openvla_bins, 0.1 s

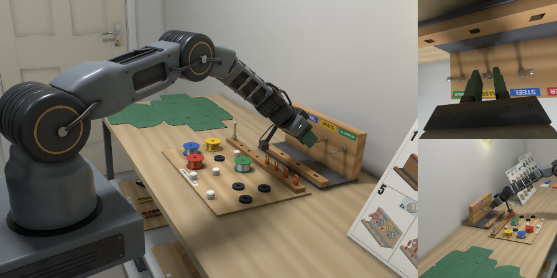R 292 0 1142, 69 56 45, -34 -30 89, 24. Base. Camera 1314, 2 -93 -37

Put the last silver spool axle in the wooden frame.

123 126 128 133 136 139 65 128 128 128
